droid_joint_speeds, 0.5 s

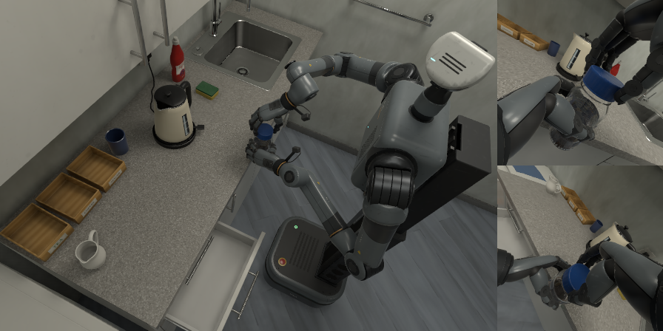R joints 45 46 -42 121 -133 81 -141, 454 1 1095, -1 -1 -100, 87 49 -1, 56, tips 15 12 124, 27 83 125, 6 86 125, -15 77 121. L joints -19 20 -42 118 -30 -24 111, 455 -3 1006, 37 -84 -40, -91 -41 1, 67, tips 17 -6 125, 28 -92 126, 6 -87 125, -16 -89 121. Torso joints 787. Camera 301 746 1950, 14 -55 -82, -90 -41 12

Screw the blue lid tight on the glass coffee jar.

[0.55, -0.29, -0.47, -0.17, -0.27, 0.88, 1.66, 0.57, 0.003, 0.000, 0.000, 0.000, 0.000, 0.000, 0.000, 0.000, 0.000, 0.000, 0.000, 0.000, 0.00, 0.00, 0.00, 0.00, 0.00, 0.00, 0.00, 0.46, 0.000, 0.000, 0.000, 0.000, 0.000, 0.000, 0.000, 0.000, 0.000, 0.000, 0.000, 0.000, 0.000]
